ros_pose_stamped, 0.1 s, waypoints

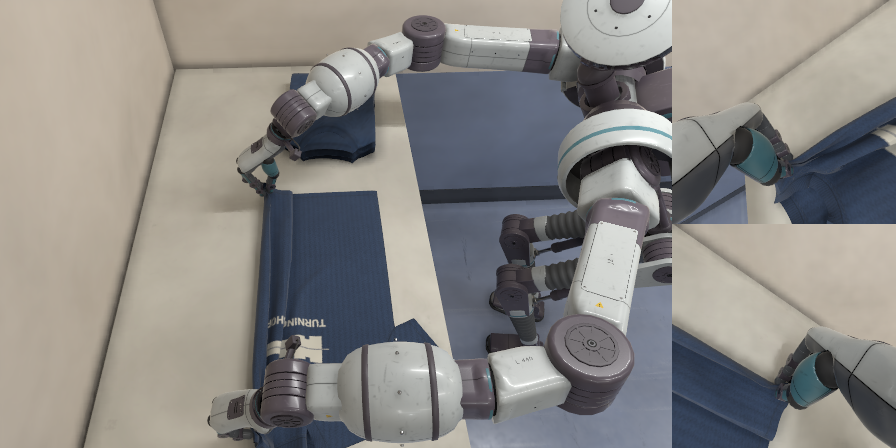R 893 262 63, -9 -3 -100, 94 31 -10, 0, tips 21 45 154, 30 63 155, 7 61 154. L 704 836 60, -10 -3 -99, -95 -31 10, 0, tips 21 -44 154, 30 -63 155, 6 -62 155. Base. Camera 475 1052 1049, 16 -59 -79, -96 -27 0
right_pose: {position: {x: 0.8925, y: 0.2621, z: 0.0628}, orientation: {x: -0.585, y: -0.810, z: 0.039, w: 0.031}}
right_gripper: {position: 0.0000}
right_thumb: {thumb_x: 0.0214, thumb_y: 0.0452, thumb_z: 0.1536}
right_index: {index_x: 0.0301, index_y: 0.0627, index_z: 0.1550}
right_middle: {middle_x: 0.0068, middle_y: 0.0611, middle_z: 0.1541}
left_pose: {position: {x: 0.7038, y: 0.8359, z: 0.0596}, orientation: {x: 0.808, y: -0.586, z: -0.032, w: 0.041}}
left_gripper: {position: 0.0000}
left_thumb: {thumb_x: 0.0213, thumb_y: -0.0437, thumb_z: 0.1541}
left_index: {index_x: 0.0296, index_y: -0.0628, index_z: 0.1550}
left_middle: {middle_x: 0.0063, middle_y: -0.0621, middle_z: 0.1548}
base: {forward: 0.0000, left: 0.0000, turn_left: 0.000}

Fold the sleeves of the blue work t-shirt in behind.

right_pose: {position: {x: 0.9176, y: 0.2701, z: 0.0448}, orientation: {x: -0.584, y: -0.811, z: 0.025, w: 0.019}}
right_thumb: {thumb_x: 0.0255, thumb_y: 0.0782, thumb_z: 0.1399}
right_index: {index_x: 0.0286, index_y: 0.0392, index_z: 0.1441}
right_middle: {middle_x: 0.0068, middle_y: 0.0518, middle_z: 0.1487}
left_pose: {position: {x: 0.7279, y: 0.8442, z: 0.0421}, orientation: {x: 0.809, y: -0.586, z: -0.021, w: 0.029}}
left_thumb: {thumb_x: 0.0251, thumb_y: -0.0788, thumb_z: 0.1400}
left_index: {index_x: 0.0277, index_y: -0.0394, index_z: 0.1444}
left_middle: {middle_x: 0.0069, middle_y: -0.0515, middle_z: 0.1491}
